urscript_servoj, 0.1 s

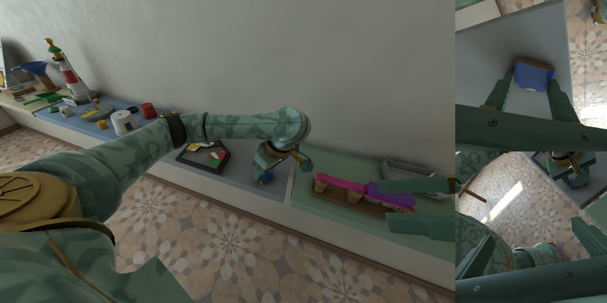R joints 72 32 -31 116 -106 106 -32, 434 -54 229, -19 80 -57, 92 -6 -39, 110. L joints 84 32 -72 100 119 -138 12, 537 175 19, 4 18 -98, -97 23 0, 48. Torso joints 198. Camera 196 52 435, 57 46 -68, 62 -78 0
servoj([1.2582, 0.5547, -0.5474, 2.0237, -1.8427, 1.8563, -0.5586]) # right
rq_move(0) # right
servoj([1.4729, 0.5540, -1.2568, 1.7496, 2.0751, -2.4043, 0.2039]) # left
rq_move(144) # left
set_torso([0.198])

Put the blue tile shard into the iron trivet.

servoj([1.4935, 0.5555, -1.2638, 1.7499, 2.0979, -2.4093, 0.2113]) # left
rq_move(156) # left
